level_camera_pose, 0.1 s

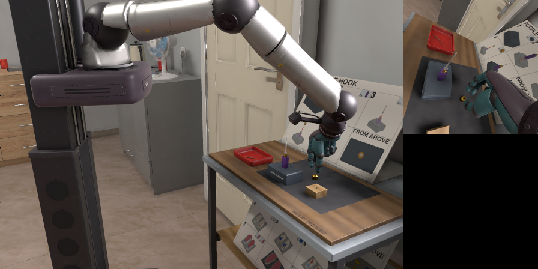R 326 405 893, 0 100 0, 9 0 100, 21, tips 15 29 124, 23 65 126, 6 65 125, -10 40 66, -21 39 59. Base. Camera 461, -1 32 95, 100 3 0
R582601473500600500509500600021t500500500i500500500m500500500r500500500l500500500 B500500500

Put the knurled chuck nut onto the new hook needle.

R582604473500600500509500600021
